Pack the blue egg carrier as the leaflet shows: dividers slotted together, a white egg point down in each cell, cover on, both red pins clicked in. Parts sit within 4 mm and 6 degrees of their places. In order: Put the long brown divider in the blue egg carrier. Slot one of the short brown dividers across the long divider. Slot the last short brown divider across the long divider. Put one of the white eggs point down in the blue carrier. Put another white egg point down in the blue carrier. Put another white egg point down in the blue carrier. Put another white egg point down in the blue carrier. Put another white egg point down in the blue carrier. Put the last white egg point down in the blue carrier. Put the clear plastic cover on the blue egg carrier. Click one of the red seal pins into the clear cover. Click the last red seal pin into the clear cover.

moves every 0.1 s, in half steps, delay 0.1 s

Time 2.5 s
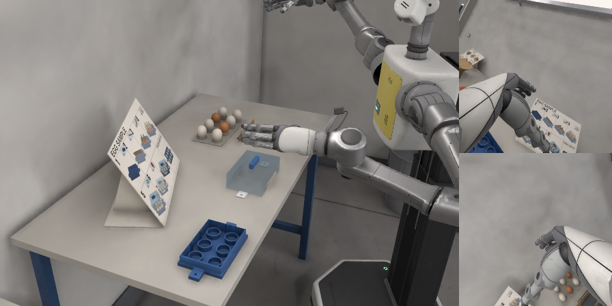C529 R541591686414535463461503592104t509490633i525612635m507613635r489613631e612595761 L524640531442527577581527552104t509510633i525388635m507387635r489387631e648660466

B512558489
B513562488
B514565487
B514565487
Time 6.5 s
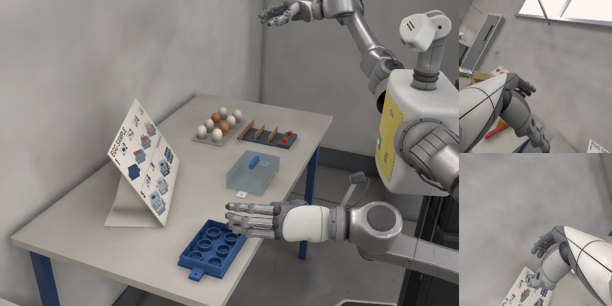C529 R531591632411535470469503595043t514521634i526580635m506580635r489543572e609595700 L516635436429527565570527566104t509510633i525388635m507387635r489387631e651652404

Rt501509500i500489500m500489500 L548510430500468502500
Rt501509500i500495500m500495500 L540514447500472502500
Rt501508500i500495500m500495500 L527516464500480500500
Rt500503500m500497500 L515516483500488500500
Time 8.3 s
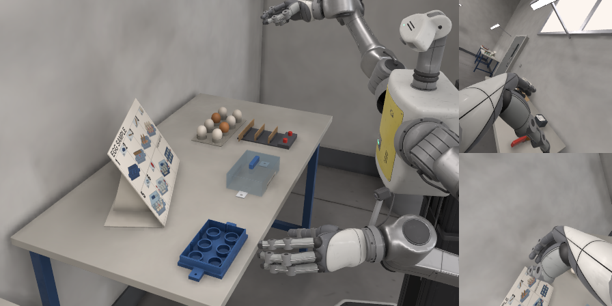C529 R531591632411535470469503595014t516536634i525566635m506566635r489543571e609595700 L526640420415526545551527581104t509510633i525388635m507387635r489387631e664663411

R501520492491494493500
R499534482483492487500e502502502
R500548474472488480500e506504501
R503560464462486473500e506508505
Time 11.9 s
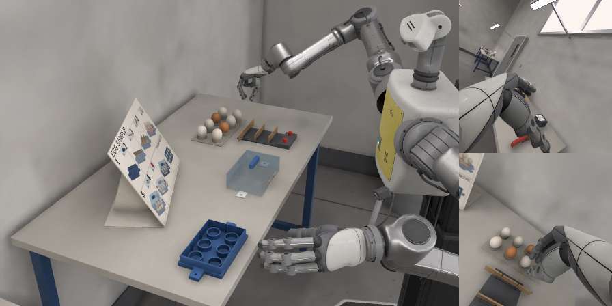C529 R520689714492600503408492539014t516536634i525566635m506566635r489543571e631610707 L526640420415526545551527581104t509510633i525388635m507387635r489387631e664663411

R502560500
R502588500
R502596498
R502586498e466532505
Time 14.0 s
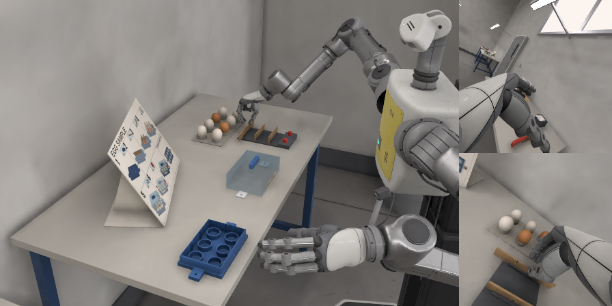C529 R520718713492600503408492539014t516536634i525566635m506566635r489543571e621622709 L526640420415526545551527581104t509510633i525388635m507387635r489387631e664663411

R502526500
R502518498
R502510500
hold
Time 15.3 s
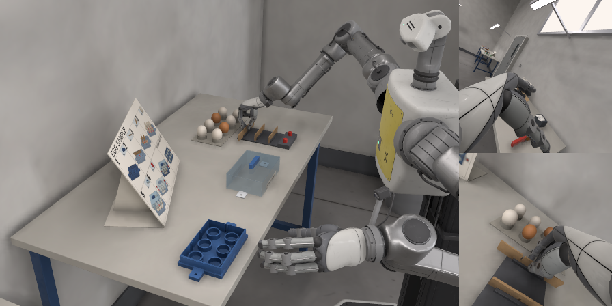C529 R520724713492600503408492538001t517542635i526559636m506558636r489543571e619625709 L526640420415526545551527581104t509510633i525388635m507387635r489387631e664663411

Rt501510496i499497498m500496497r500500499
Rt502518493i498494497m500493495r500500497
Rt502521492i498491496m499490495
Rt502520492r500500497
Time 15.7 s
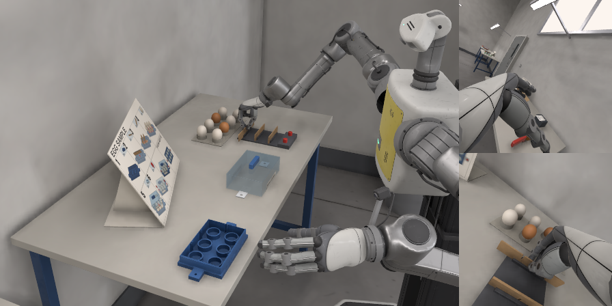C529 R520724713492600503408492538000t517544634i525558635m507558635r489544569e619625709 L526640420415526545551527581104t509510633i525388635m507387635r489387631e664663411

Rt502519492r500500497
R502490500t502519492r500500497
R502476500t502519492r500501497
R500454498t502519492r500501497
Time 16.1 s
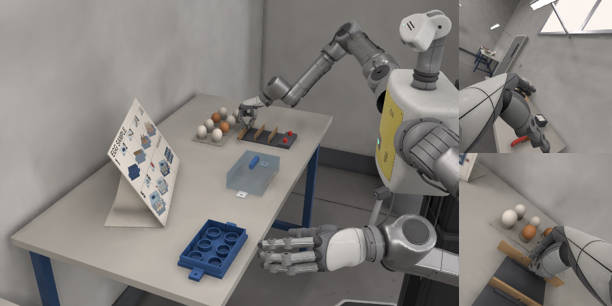C529 R520723713492600503408492538000t517544634i526558635m506558635r489544565e619625709 L526640420415526545551527581104t509510633i525388635m507387635r489387631e664663411

R499430492t502519492r500501497
R496416476t501519492r500501497
R488410457t501519493
R481418437t501519493r500501498
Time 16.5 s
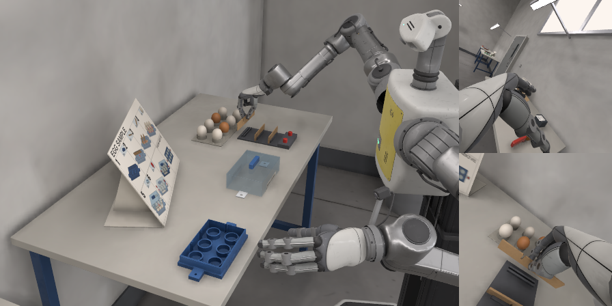C529 R519708710492600503408491538000t517544634i526558635m506558635r489545562e623618709 L526640420415526545551527581104t509510633i525388635m507387635r489387631e664663411

R475434418t501519493r500501499
R470456404t501519492
R467474398t501519492
R469488394t501519492e439512495
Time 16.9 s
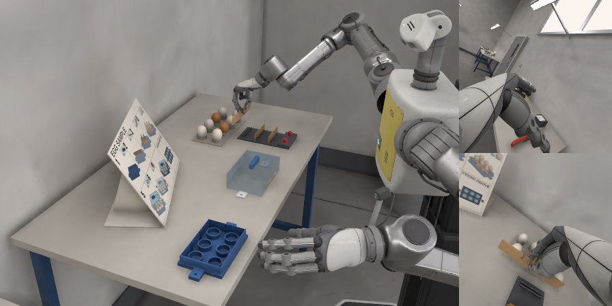C529 R513696692492600503408491538000t517544634i526558635m506557635r489546560e621615708 L526640420415526545551527581104t509510633i525388635m507387635r489387631e664663411

R471494394t501519492e429512490
R473498392t501519492
R475498392t501519492
R475498394t501519492
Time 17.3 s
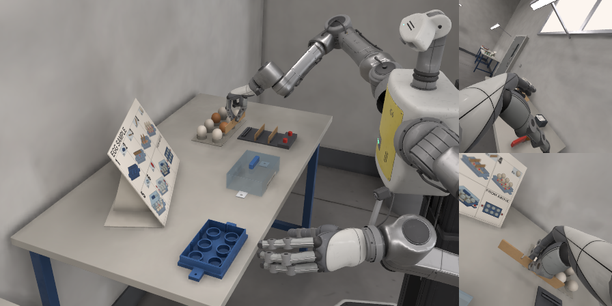C529 R506695669492600504408492538000t517544634i526558635m506557635r489546560e607619706 L526640420415526545551527581104t509510633i525388635m507387635r489387631e664663412

R475498392t501519492
R477500392t501519492e409520463
R481500391t501519493m500492496e410516459
R481498391t501519493e410520453
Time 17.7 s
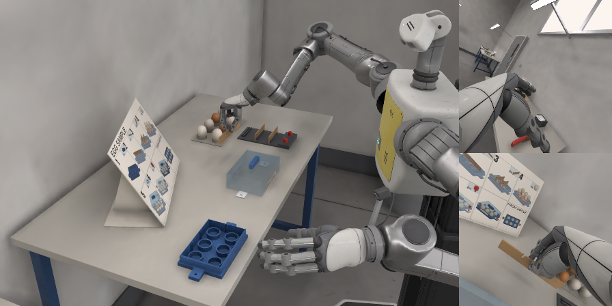C529 R501695646492600504408492538000t517544634i526558635m506557635r489546560e589624701 L526640420415526545551527581104t509510633i525388635m507387635r489387631e665663411

R483496391t501519492e411518447
R483498391t501519492e410516437
R485500391t501519492e414514435
R485498391t501518492
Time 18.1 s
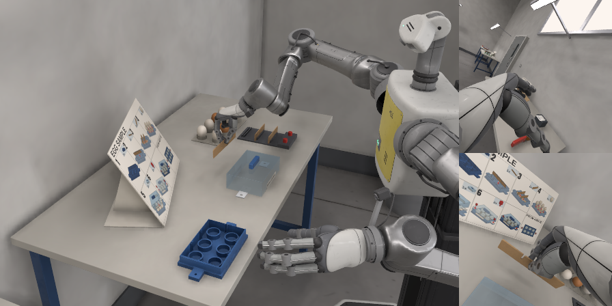C529 R497695622492600504408492538000t517544634i526558635m506558635r489546560e570627689 L526640420415526545551527581104t509510633i525388635m507387635r489387631e665663411

R489500393t500518492
R491498392t500518493e427512420
R491496392t500519493e433506413
R491498390t500519493e436510411
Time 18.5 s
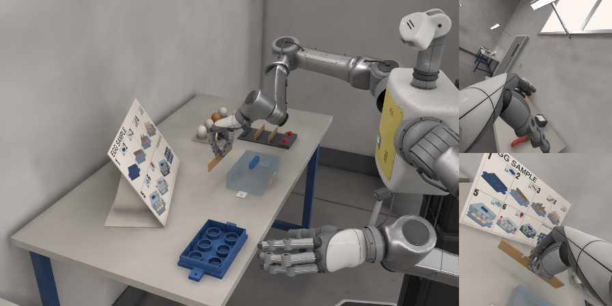C529 R494694599493600504408492538000t517544634i526558635m506557635r489546560e553631673 L525640420415526545551527581104t509510633i525388635m507387635r489387631e665663412

R493500390t500519493e444512402
R493496392t500519492e450508404
R497498392t500519492e457508397
R497496392t500519492
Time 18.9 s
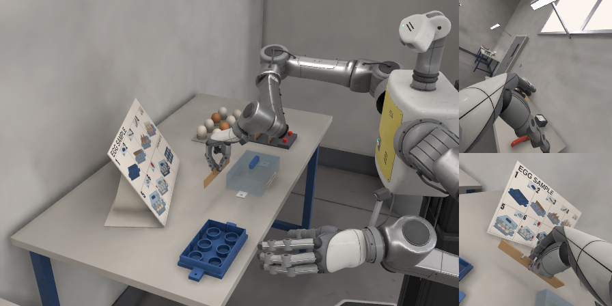C529 R492695575493600504408492538000t517544634i526558635m506558635r489546560e541632653 L525640420415526545551527581104t509510633i525388635m507387635r489387631e665663412

R499498392t500518493
R501500392t500518493e475510394
R501500392t500518493e481506391
R503504391t500518493i497491496e489508393 Le496500500
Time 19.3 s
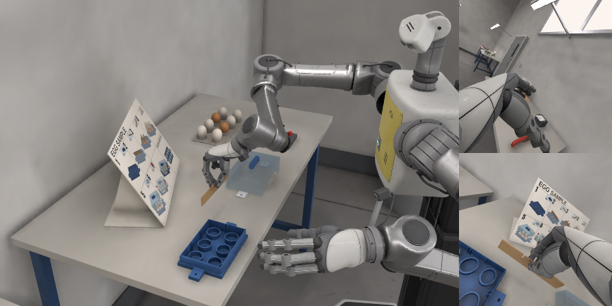C529 R491695554493600504408492539000t517544634i526558635m506558635r489546560e534634630 L526640420415526545551527581104t509510633i525388635m507387635r489387631e665663411

R505512393t500518493e495514390
R506526399t500518492e504526399
R504548409t500518492e510538403
R504558431t500518493i499490496e512538423
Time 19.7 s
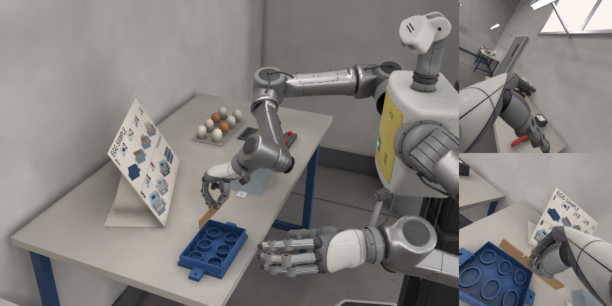C529 R492700529493600504408492538000t518544634i525559635m506557635r489546560e533637607 L526640420415526545551527581104t509510633i525388635m507387635r489387631e665663411

R505568459t500518493e512542451
R503556484t500518493
R502534498t500519493
R502520504t500519493
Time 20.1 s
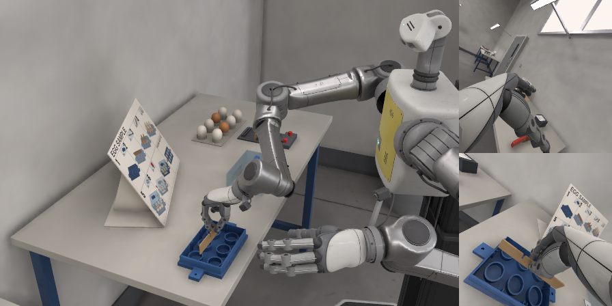C529 R492712520493600504408492538000t517544634i526558635m506557635r489546560e535645595 L525640420415526545551527581104t509510633i525388635m507387635r489387631e665663412

Rt500519493
R502500502t500518492
Rt500518492
Rt500518492
Rt500518493
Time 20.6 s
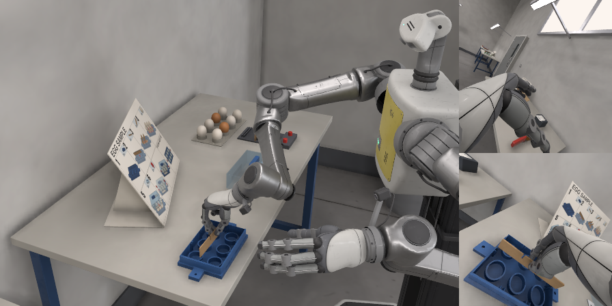C529 R492714520493600504408492538000t517544634i526558635m506557635r489546560e536647595 L526640420415526545551527581104t509510633i525388635m507387635r489387631e665663412

Rt500518493
Rt499518493
Rt499519493
Rt499519493
Rt499519492
R502498504t499518492
Rt499518492
R502498504t499518493
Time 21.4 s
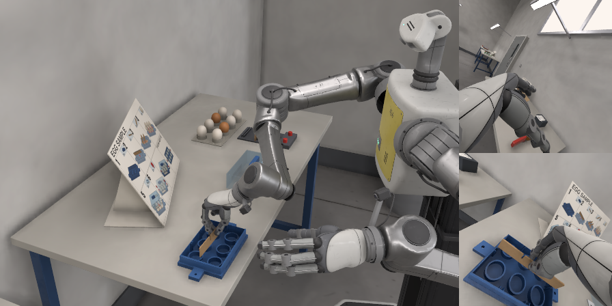C529 R492714521493600504408492538000t517544634i526558635m506557635r489546560e535647595 L526640420415526545551527581104t509510633i525388635m507387635r489387631e665663412

Rt499518493
Rt499518493
Rt499519493
R502502502502496502500t499519493
R500508502506492501500t499518493
R500510500506492501500t499518492
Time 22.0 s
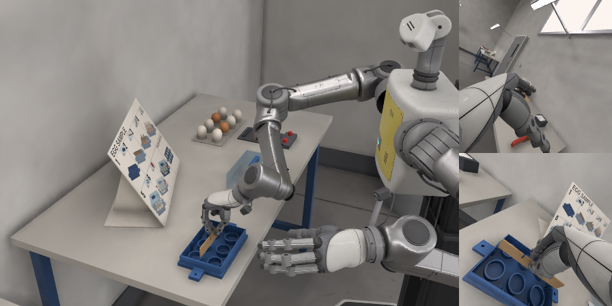C529 R492715521492600505407491536000t517544634i526558635m506557635r489546560e535647596 L526640420415526545551527581104t509510633i525388635m507387635r489387631e665663412

R500508500t499518492
R502508500t499518492
R502508500t499518493
R502512500498500502500t499518493
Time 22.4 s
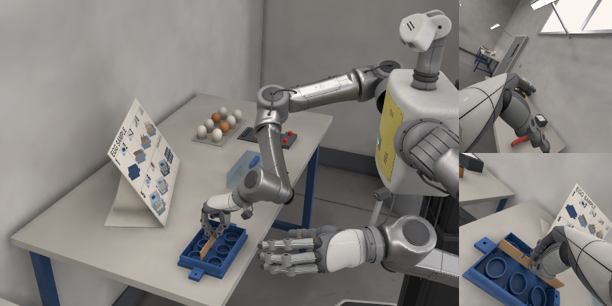C529 R491717520491599507406490534000t517544634i526558635m506557635r489546560e536648595 L526640420415526545551527581104t509510633i525388635m507387635r489387631e665663412

R502518502496500502500t499518493
R502524504496500502500t499518493
R502526504t499518493
R502522504t499518493
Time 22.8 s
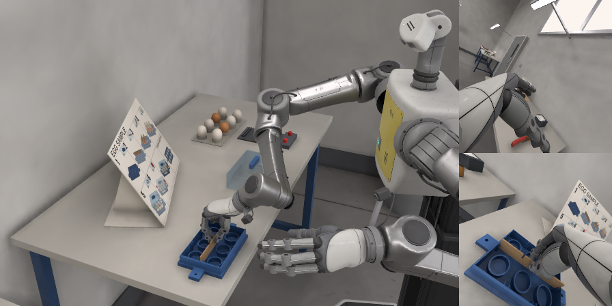C529 R491722520490599505407489534000t517544634i526558635m506557635r489546560e536651595 L526640420415526545551527581104t509510633i525388635m507387635r489387631e665663412

R502514502t499519493
R502506502t499519493
Rt499518493
Rt499518492
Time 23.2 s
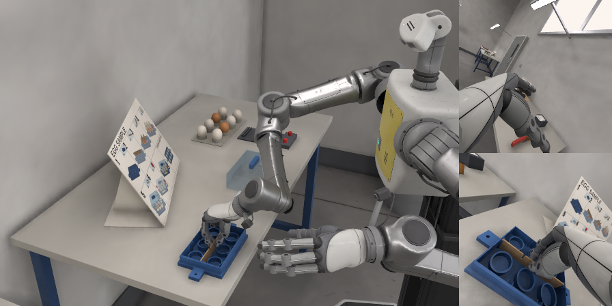C529 R491725520490599505407489534000t517544634i526558635m506557635r489546560e537653595 L526640420415526545551527581104t509510633i525388635m507387635r489387631e665663412

Rt499518492
Rt499514495i498493497m500494497
Rt500505499i499498499m500498499
Rt500500501i500501500m500501500
Rt500499500
Rm500501500
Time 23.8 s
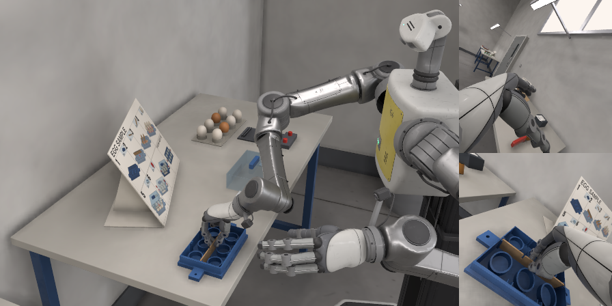C529 R491724520490599505407489534000t517543634i526559635m507559635r489546560e537653595 L526640420415526545551527581104t509510633i525388635m507387635r489387631e665663412

Rt500499500i500501500
Rt500497500i500503500m500503500
Rt499493500i500506500m500506500r500499503
Rt499492500r500498506
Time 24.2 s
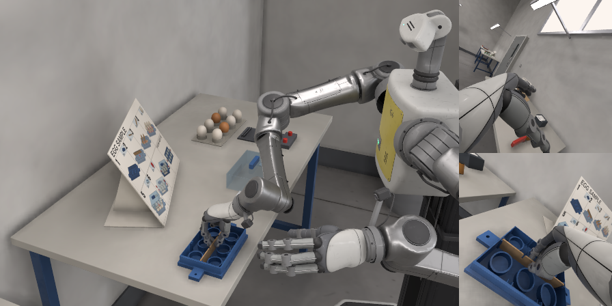C529 R491724520490599505407489534003t517542634i526561635m507560636r489546560e537653595 L526640420415526545551527581104t509510633i525388635m507387635r489387631e665663412

Rt499496500i500502500r500497507
R502494502r500499506e500494496
R502476502r500500505e496478496
R502452504
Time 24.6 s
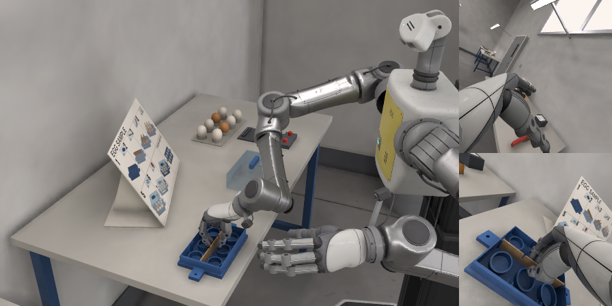C529 R491724520490599505407489534014t516535634i526565635m507566636r489543568e537653595 L526640420415526545551527581104t509510633i525388635m507387635r489387631e665663412

R501426516
R497410534
R493414559e487450561
R493428581e488452575
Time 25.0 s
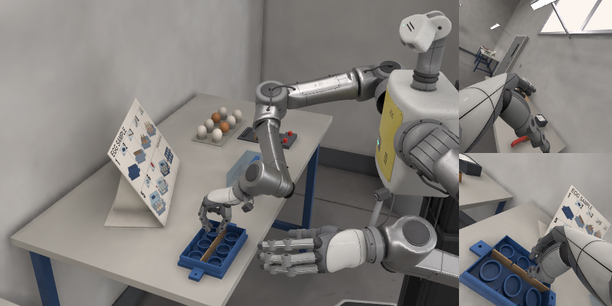C529 R491711524490599505407489534014t516535634i526565635m507566636r489544571e534645600 L526640420415526545551527581104t509510633i525388635m507387635r489387631e665663412

R492450599500502498500e494462591
R491468609e500472600
R493484613e507486604
R496494615e512490601
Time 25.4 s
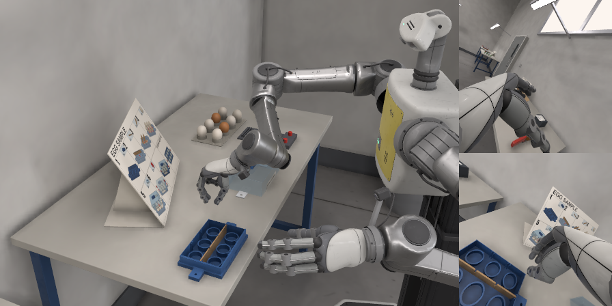C529 R489699543490599504407489534014t516535634i526565635m507566636r489544571e533636619 L526640420415526545551527581104t509510633i525388635m507387635r489387631e665663412

R500498614e516492599
R502496614500502498500e526488600
R504502614e530494598
R505500612e536494595
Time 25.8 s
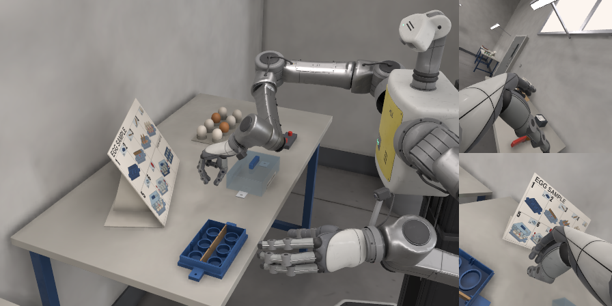C529 R488699567490599504407490535014t516535634i526565635m507566636r489544571e537634642 L526640420415526545551527581104t509510633i525388635m507387635r489387631e665663412

R507498612e542490593
R511498613e548488594
R513500613500502500500e554488590
R517500613
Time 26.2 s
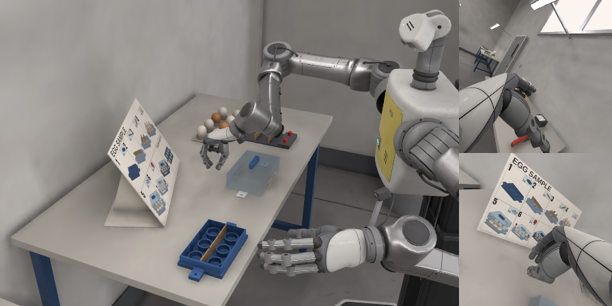C529 R489699590491599504407490535014t516535634i526565635m507566636r489544571e546632663 L526640420415526545551527581104t509510633i525388635m507387635r489387631e665663412

R519500613
R521496611
R523500610500502498500e574484574
R527500610e578478568
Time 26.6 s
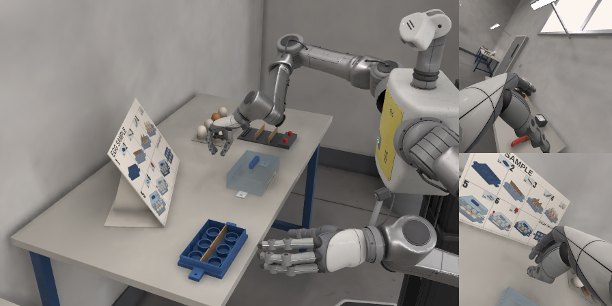C529 R493699614491599504407490536014t516535634i526565635m507566636r489544571e560630681 L526640420415526545551527581104t509510633i525388635m507387635r489387631e665663412

R529498608
R531498608
R535500609
R537500609498502500500
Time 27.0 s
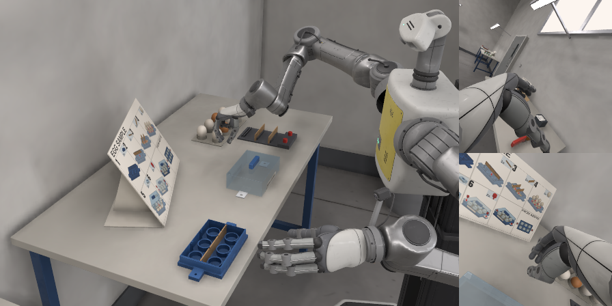C529 R498699634491600504407490536014t516535634i526565635m507566636r489544571e578626695 L526640420415526545551527581104t509510633i525388635m507387635r489387631e665663412

R539500607e594474540
R543498605e589470529
R545498603
R547500600500502498500
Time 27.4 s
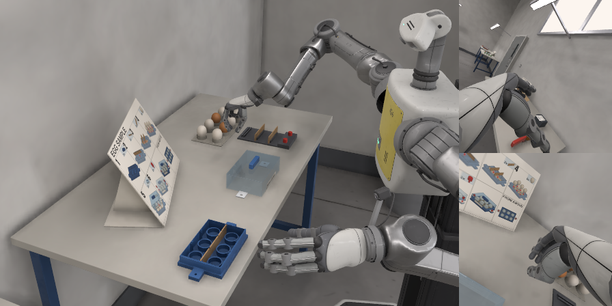C529 R506699660491600503408491537014t516535634i526565635m507566636r489544571e599621704 L526640420415526545551527581104t509510633i525388635m507387635r489387631e665663412

R549500602
R551498602
R553500600
R556502598
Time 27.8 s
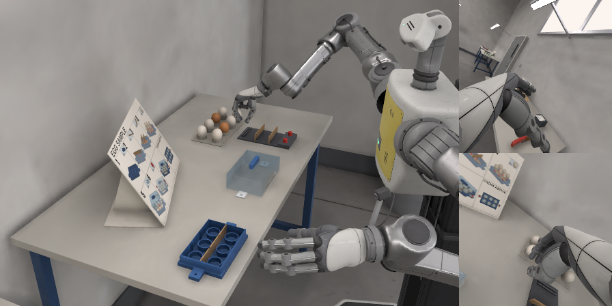C529 R516699682492600503408492538014t516535634i526565635m507566636r489544571e618616708 L526640420415526545551527581104t509510633i525388635m507387635r489387631e664663412

R558508595500502500500
R558518592
R555536586
R551550576
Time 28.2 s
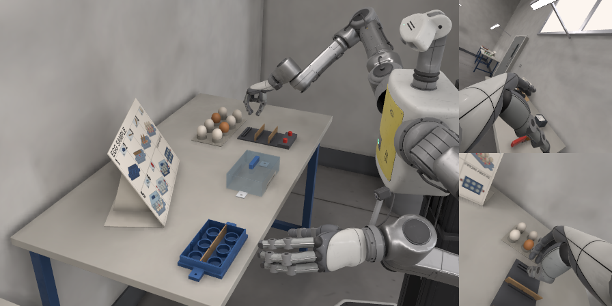C529 R528701702492600503408492538014t516535634i526565635m507566636r489544571e632611707 L526640420415526545551527581104t509510633i525388635m507387635r489387631e664663412

R535560553
R520562528
R511548511
R504528502
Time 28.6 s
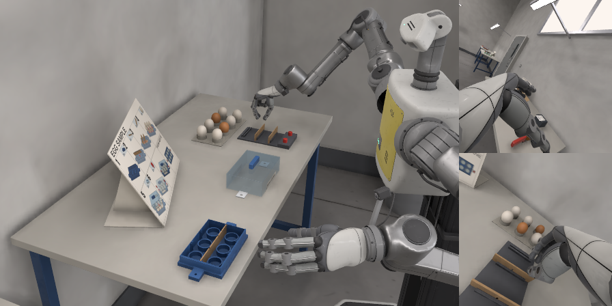C529 R536713714492600503408492538014t516535634i526565635m507566636r489544571e634613708 L526640420415526545551527581104t509510633i525388635m507387635r489387631e664663411

R502510498
hold
hold
hold
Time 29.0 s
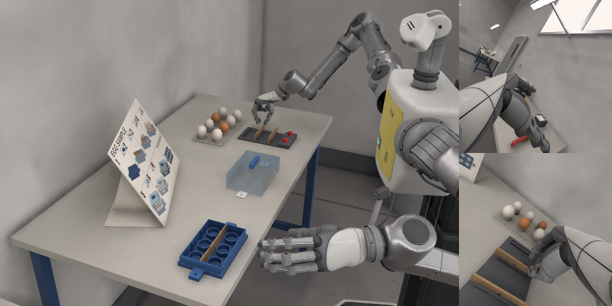C529 R536717714492600503408492538014t516535634i526565635m507566636r489544571e632615708 L526640420415526545551527581104t509510633i525388635m507387635r489387631e664663411

hold
hold
hold
R502498498
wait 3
R504510496500502500500
R505520494
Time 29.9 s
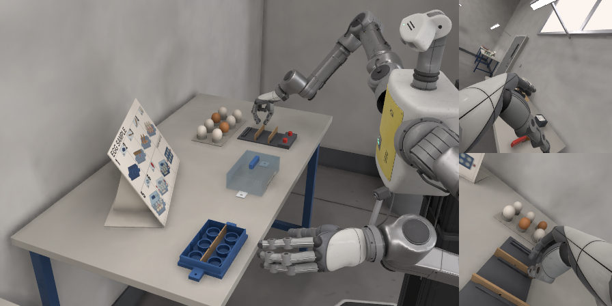C529 R536717714492600503408492538014t516535634i526565635m507566636r489544571e632615708 L526640420415526545551527581104t509510633i525388635m507387635r489387631e664663411

R504524496
R504522500
R502516500
R502510500
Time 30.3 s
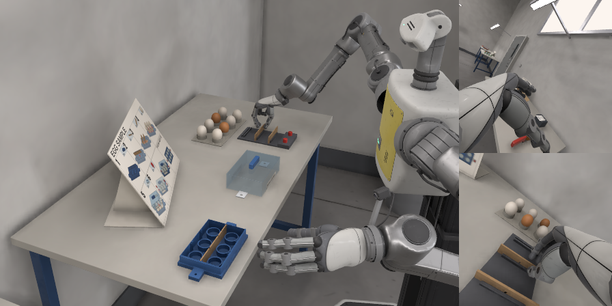C529 R536722713492600503408492539014t516535634i526565635m507566636r489544571e630617709 L526640420415526545551527581104t509510633i525388635m507387635r489387631e664663411

hold
hold
hold
Rt501503500i500498500m500496500
Rt501505500i500496500m500494500
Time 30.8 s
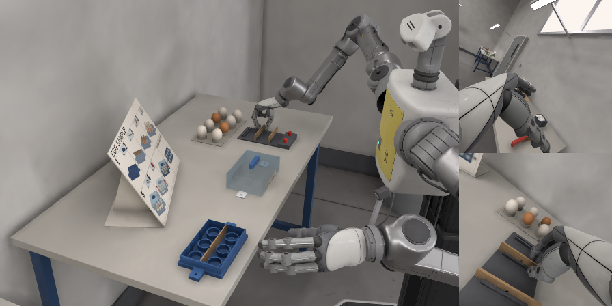C529 R536724713492600503408492539014t516535634i526565635m507565636r489544571e630618709 L526640420415526545551527581104t509510633i525388635m507387635r489387631e664663411

hold
Rt501504500i500496500m500494499
Rt501504500i500496500m500494499
Rt501504500i500496500m500496500
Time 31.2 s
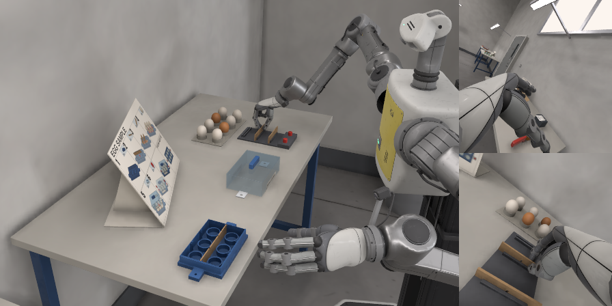C529 R536724713492600503408492539003t517541634i526560635m507558635r489544571e630618709 L526640420415526545551527581104t509510633i525388635m507387635r489387631e664663411

Rt500499500i500495500m500501500
Rt500505498i499499499m500497498
Rt501513496i498496498m499493497r500500498
Rt502520493i498494497m499491496r500500497
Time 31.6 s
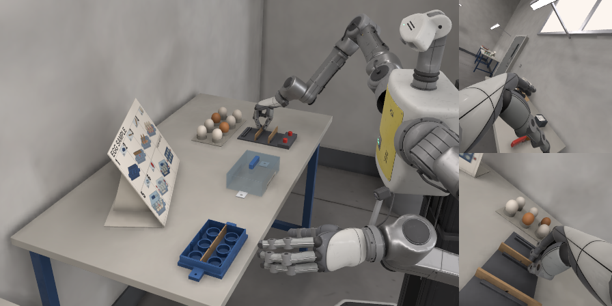C529 R536724713492600503408492539000t517541634i526557635m507557635r489544571e630618709 L526640420415526545551527581104t509510633i525388635m507387635r489387631e664663411

Rt502520492i498492497m499490495r500500497
Rt502519492m499489494r500500497
R502490500t502519492i498491496r500500497
R502476500t501519493r500500497
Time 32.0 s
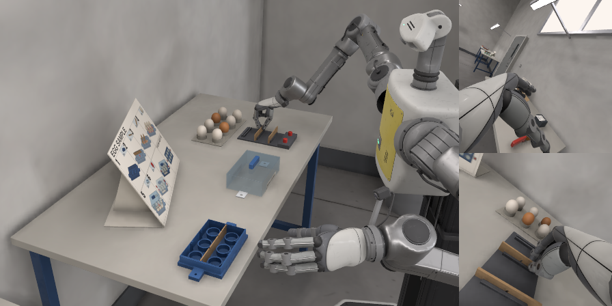C529 R536724713493600503408492539000t517543634i525557635m507557635r489544567e630618709 L526640420415526545551527581104t509510633i525388635m507387635r489387631e664663411

R500454498t501519493r500501497
R499432492500498500500t501519493i498492497r500501497
R492416481500494500500t501519492r500501497
R483408463500490500500t501519492r500501497
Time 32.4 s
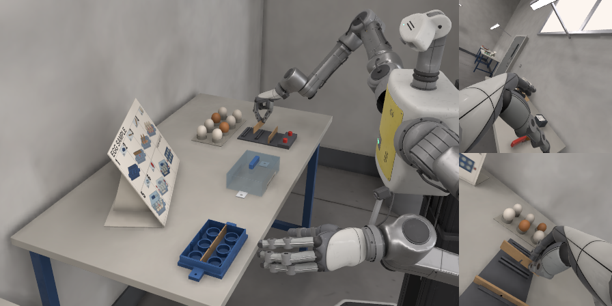C529 R536713712492600503408492538000t517543634i525558635m506556635r489545563e633614708 L526640420415526545551527581104t509510633i525388635m507387635r489387631e664663412

R473416442500486500500t501519492m500491495r500501498
R465434423500482500500t501518493i499490496r500501499
R460456411500478500500t501518493
R458474405500476500500t501518493
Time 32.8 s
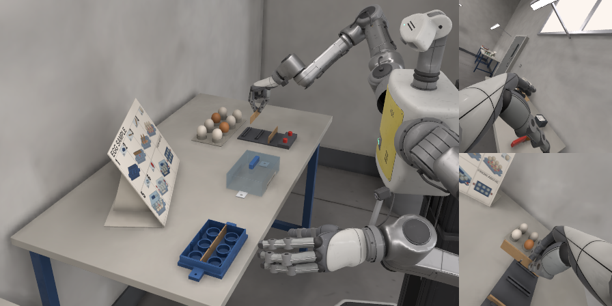C529 R529697699492600502404492527000t517543634i526558635m508556635r489546560e636609707 L526640420415526545551527581104t509510633i525388635m507387635r489387631e664663411

R458486401500476500500t501519492i497491496m498490495
R458492401500476500500t501519493e442514503
R459496399498476500500t501519493
R459496399498476500500t501519493
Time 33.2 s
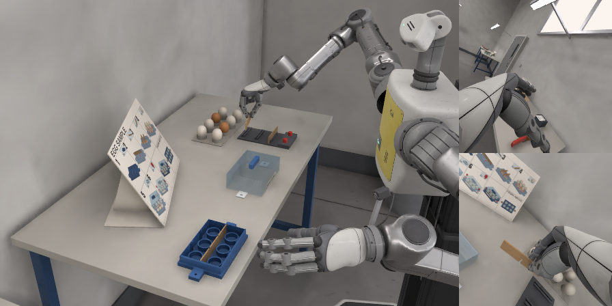C529 R520694678492600501401492510000t517543634i525558635m507556635r489546560e627612708 L526640420415526545551527581104t509510633i525388635m507387635r489387631e664663411

R463500399500476500500t500519492
R461498397500476502500t500519492
R463498397498476502500t500519492
R465498397498476500500t500518493
